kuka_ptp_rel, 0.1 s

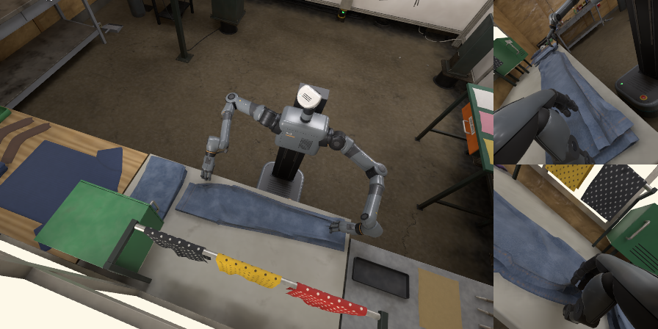R joints -49 70 34 129 63 -38 17, 443 -474 898, 20 1 -98, 98 4 20, 37, tips 17 20 123, 26 73 124, 6 74 124, -15 73 121. L joints 27 74 -20 89 113 -88 -76, 514 384 866, -1 -1 -100, 0 100 -1, 83, tips 17 3 124, 28 -96 125, 6 -96 125, -17 -96 121. Torso joints 583. Base. Camera 1103 -88 2290, -50 -12 -86, -30 95 5

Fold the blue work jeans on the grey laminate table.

R: GRIP(37.0)
L: PTP_REL {A1 -0.45, A2 -0.65, A3 0.06, A4 -0.53, A5 0.05, A6 0.42, A7 -0.82}
L: GRIP(82.8)
